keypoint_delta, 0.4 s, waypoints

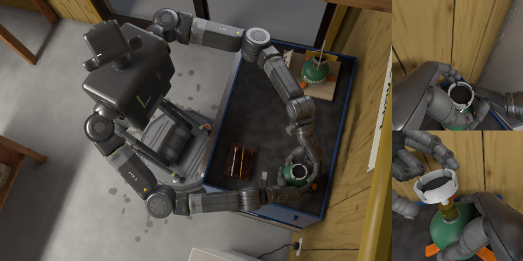R 188 1372 253, 38 64 67, 88 -2 -48, 94, tips 20 -10 123, 22 99 125, 4 100 125, -12 98 122, -27 93 108. L 188 1264 258, -40 75 -52, -80 -1 59, 71, tips 15 -4 124, 24 -89 125, 7 -90 125, -10 -40 65, -22 -39 60. Base. Camera 1424, -12 94 31, 99 13 0

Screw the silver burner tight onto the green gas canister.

R500509500512500492485502507t495545501i499474502m500486500r500494500l500501499 L502501499505499496491499505t500494500i499506500m500506500r500500501l501500500 B500500500
